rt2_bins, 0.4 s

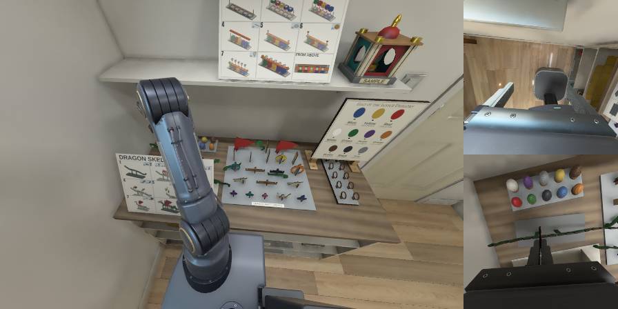R 328 -625 205, -3 -17 -98, -99 13 1, 3. L 410 176 323, 0 0 -100, 0 -100 0, 110. Base. Head -86 49. Camera -22 -79 761, 5 -65 -76, -100 -7 0

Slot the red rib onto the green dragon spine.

0 130 127 101 129 127 131 254 128 128 128 128 128 128 0 128 128 128 128 128
